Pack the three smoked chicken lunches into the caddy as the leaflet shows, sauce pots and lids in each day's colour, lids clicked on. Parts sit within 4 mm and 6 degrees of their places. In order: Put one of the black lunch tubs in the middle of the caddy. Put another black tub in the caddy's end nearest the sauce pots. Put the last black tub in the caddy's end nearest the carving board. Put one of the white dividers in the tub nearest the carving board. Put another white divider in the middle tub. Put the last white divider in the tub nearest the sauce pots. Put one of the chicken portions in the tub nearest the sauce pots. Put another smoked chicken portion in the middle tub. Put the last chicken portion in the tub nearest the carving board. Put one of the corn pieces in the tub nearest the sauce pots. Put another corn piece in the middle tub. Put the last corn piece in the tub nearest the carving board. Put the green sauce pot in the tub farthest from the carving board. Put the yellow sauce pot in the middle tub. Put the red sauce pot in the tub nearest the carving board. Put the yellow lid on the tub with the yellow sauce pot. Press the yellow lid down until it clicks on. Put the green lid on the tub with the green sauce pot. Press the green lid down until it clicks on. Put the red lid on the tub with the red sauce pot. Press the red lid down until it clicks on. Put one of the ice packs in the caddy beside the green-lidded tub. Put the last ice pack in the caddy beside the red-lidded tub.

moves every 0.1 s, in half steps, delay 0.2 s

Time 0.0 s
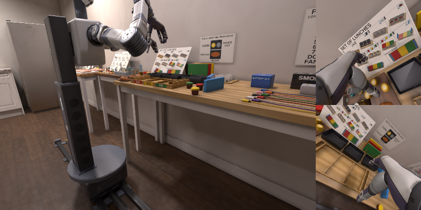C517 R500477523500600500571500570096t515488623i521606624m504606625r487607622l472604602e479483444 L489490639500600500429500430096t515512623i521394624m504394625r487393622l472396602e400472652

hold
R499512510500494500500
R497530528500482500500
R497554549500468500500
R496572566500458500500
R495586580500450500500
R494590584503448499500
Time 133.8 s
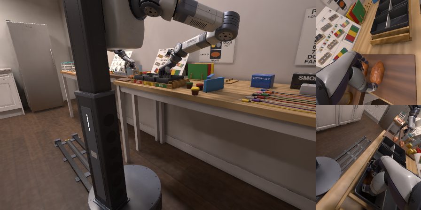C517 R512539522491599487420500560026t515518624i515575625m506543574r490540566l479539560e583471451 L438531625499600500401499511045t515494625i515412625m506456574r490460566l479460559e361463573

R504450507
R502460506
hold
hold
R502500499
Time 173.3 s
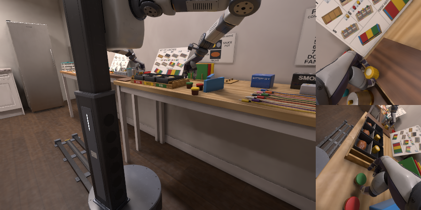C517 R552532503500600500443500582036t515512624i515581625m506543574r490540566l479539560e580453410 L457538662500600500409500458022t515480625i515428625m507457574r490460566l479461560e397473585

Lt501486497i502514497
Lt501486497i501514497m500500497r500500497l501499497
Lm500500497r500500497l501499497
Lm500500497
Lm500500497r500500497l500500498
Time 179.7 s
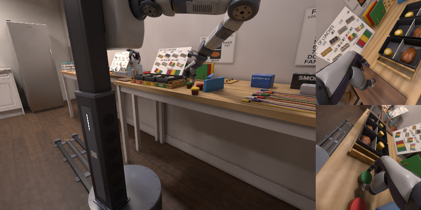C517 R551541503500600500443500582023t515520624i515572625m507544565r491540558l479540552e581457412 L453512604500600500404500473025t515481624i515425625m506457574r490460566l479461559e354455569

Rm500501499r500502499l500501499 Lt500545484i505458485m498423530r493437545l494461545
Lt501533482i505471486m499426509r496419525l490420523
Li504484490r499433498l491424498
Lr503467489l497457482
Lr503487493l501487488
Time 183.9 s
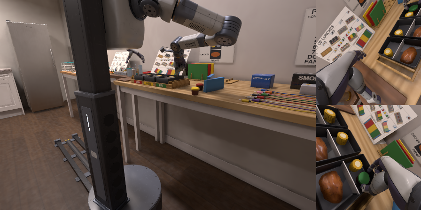C517 R536531535500600499520500598027t515518624i515574625m506545563r490542556l478542551e581475445 L454512604500600500404500473096t515524616i521382617m504382618r488381614l472385595e354455569

R518486419498438501500m500498508r500498505l500498504
R519502412501434502500m500500506
R521508411501436502500i500501500m500500504r500500502l501498503
R521508414500438500500r500500502l501499503
R521510414498438501500r500500502
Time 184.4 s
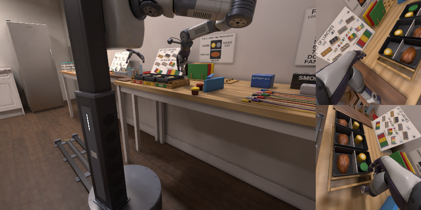C517 R540523518501600499477501597035t515512624i515581625m506543572r490540561l478539555e584459423 L454512604500600500404500473096t515524616i521382617m504382618r488381614l472385595e354454569

R521512411498434501500r500500502
R521512408500432503500r500500502l500500501
R520512404500430503500r500500502
R520512404498432501500l500500501
R520512404498430501500l500501501
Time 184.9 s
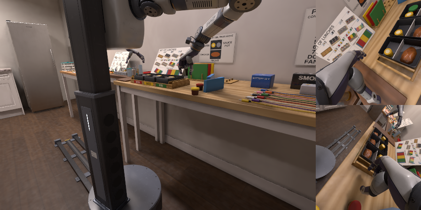C517 R545525495501600500428501570036t515512624i515581625m506543574r490540565l479538558e579450405 L453512604500600500404500473096t515524616i521382617m504382618r488381614l472385595e354454569

R520512406498432501500
R519512415498430501500
R519514423497432500500
R515518437497448500500
R512524450497472500500
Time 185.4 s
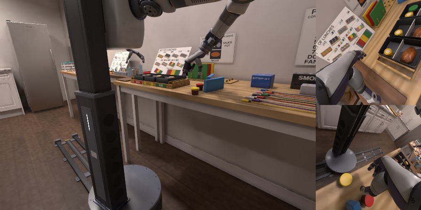C517 R550527472500600501401500517036t515512624i515582625m506543574r490540566l479539559e575446397 L453512604500600500404500473096t515524616i521382617m504382618r488381614l472385595e354454569

R507520468497490500500
R503512485
hold
hold
R498520501500498500500
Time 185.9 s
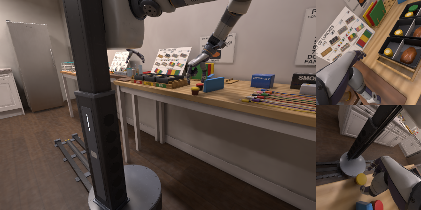C517 R552531461500600500400500492036t515512624i515582625m506543574r490540566l479539559e574445396 L453512604500600500404500473096t515524616i521382617m504382618r488381614l472385595e354454569

R497538503
R498546501
R501538502
R500522500
hold
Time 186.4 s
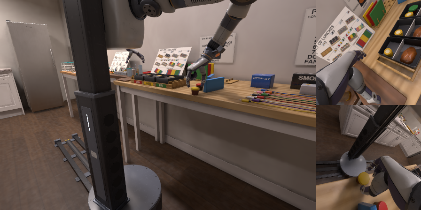C517 R552538461500600500400500491036t515512624i515582625m506543574r490540566l479539559e575448399 L453512604500600500404500473096t515524616i521382617m504382618r488381614l472385595e354454569

hold
R500500500t500505500i500495500
hold
Rt500505500i500495500
Rt500504500i500495500
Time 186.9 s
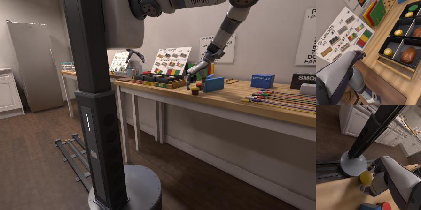C517 R552540461500600500400500491035t515512624i515581625m506543574r490540566l479539559e576449400 L453512604500600500404500473096t515524616i521382617m504382618r488381614l472385595e354454569

Rt500504500i500495500
Rt500504500i500495500
Rt500499500i500499500
Rt500505499i501495499
Rt500511498i501489498m500500497r500500497l500500497
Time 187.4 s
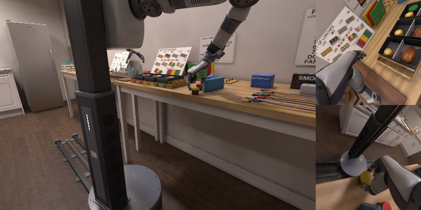C517 R552541461500600500400500491025t515518625i515573626m506543574r490540566l479539559e576449400 L453512604500600500404500473096t515524616i521382617m504382618r488381614l472385595e354454569

Rt501515497i502486497l501500497
Ri501487497m500500497r500500497
Rt501515497i501486497m500500497r500500497l501501498
Rm500500497r500500497l500500498
Rm500500497r500500497l500500498
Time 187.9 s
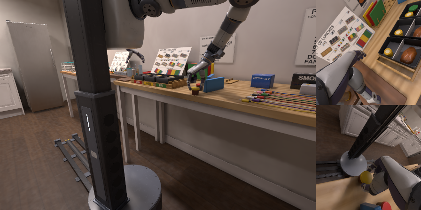C517 R552541461500600500400500491023t515520624i515572625m507543571r490540563l479539557e576449400 L454512604500600500404500473096t515524616i521382617m504382618r488381614l472385595e354454569

Rm500500497r500500497l500500498
R500496503
R495476512500502500500m500500497r500501498l500501498
R489452528500508500500
R479440549500528500500
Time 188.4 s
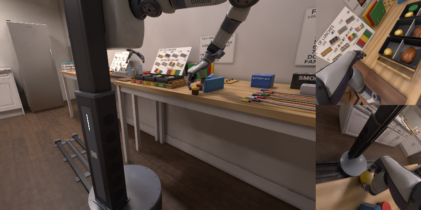C517 R552540462500600500400500492023t515520624i515572625m507543566r491540559l479540553e576449400 L454512604500600500404500473096t515524616i521382617m504382618r488381614l472385595e354454569

R471440570500550500500m500501498r499501499l500501499
R462442591500562500500
R458448605500562500500
R456460609501562502500i502485497r500501499l500501499
R458472607503562500500e523518551
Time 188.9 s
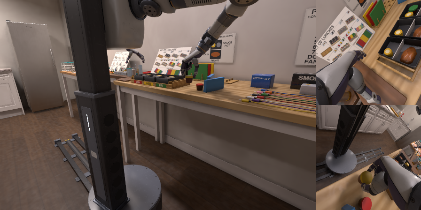C517 R545525478501600499404501527024t515520624i515572625m507544563r490541557l478541552e576448400 L453512604500600500404500473096t515524616i521382617m504382618r488381614l472385595e354454569

R459484606502562499500
R458490607502562499500
R453496608501562502500
R453498611503560500500e518554603
R453498617503562500500e508568620
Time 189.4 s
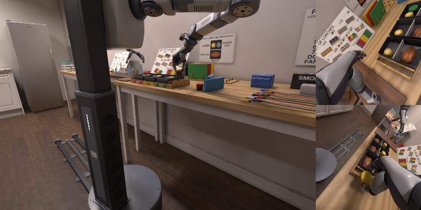C517 R534520506501600499431501573024t515520624i515572625m507544563r490542556l478542551e582454415 L454512604500600500404500473096t515524616i521382617m504382618r488381614l472385595e354455569

R452500623503566500500
R451500627502568499500
R449500628502568499500
R453502617503566497500
R458506602503564497500
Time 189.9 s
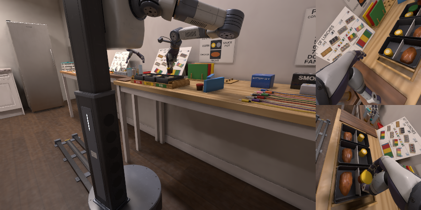C517 R522520536499600499481501598024t515520624i515572625m507544563r490542556l478542551e583470446 L454512604500600500404500473096t515524616i521382617m504382618r488381614l472385595e354454569

R467512578500548497500e445536605
R479518555500526497500e461520568
R489516530
R496510511
hold
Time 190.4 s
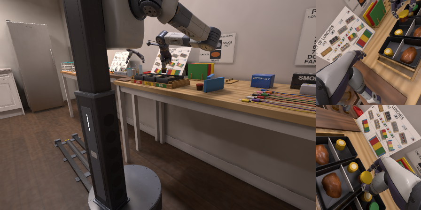C517 R513522557500600500520500598024t515520624i515572625m507544563r490542556l478542551e571481476 L453512604500600500404500473096t515524616i521382617m504382618r488381614l472385595e354454569

hold
R503514500500502500500
R504528502
R504540502
R503540500
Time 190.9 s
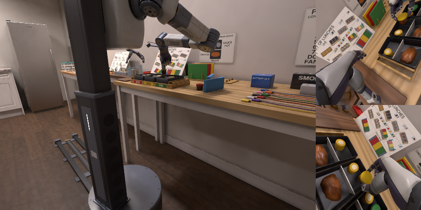C517 R513524558500600500521500598024t515520624i515572625m507544563r490542556l478542551e570482477 L453512604500600500404500473096t515524616i521382617m504382618r488381614l472385595e354455569

R502538499
R500536500
R500532500
R498524501t500511498i502489498r500501500
R500514500t500504500i501496500
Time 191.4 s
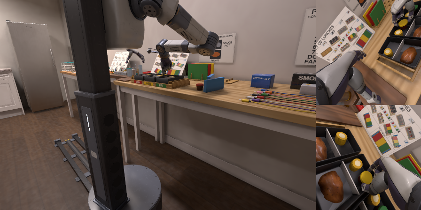C517 R514534558500600500521500598024t515520624i515572625m507544563r490542556l478542551e568487475 L454512604500600500404500473096t515524616i521382617m504382618r488381614l472385595e354455569

Rt500499500i500501500r500499500
Rt500498500i499502500r500499500
R500500500
hold
hold
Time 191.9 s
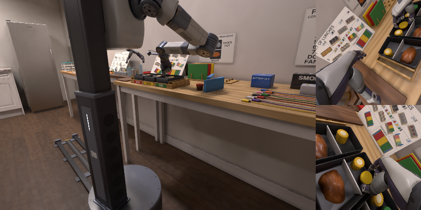C517 R513537558500600500521500598027t515518624i514574625m507544563r490542556l478542551e567488474 L453512604500600500404500473096t515524616i521382617m504382618r488381614l472385595e354455569

hold
R500468500e508480509
R502434496
R516414481500490500500t500501500i500501500m500500501r500500501l500500501
R529418460499476498500t500496500i500506500m500499506r500500503l500498503
R543446439500456500500t501494500i501507500r500499504l501498505
R552478426498440501500t500495500m500500506r500499507l500499503
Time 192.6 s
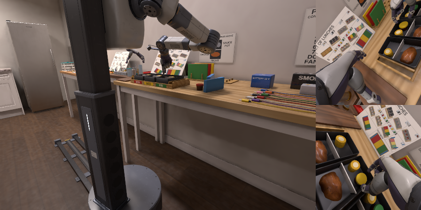C517 R514526557500600500519500598027t515518624i514575625m507544563r490542556l478542551e571483475 L453512604500600500404500473096t515524616i521382617m504382618r488381614l472385595e354454569

R562502415498432501500t500497500m500500506l501498503
R565512410498430501500r500500504l501498503
R564516411500432500500r500500502
R562516415500434500500m500500501r500500502
R560516417498436501500l500500501
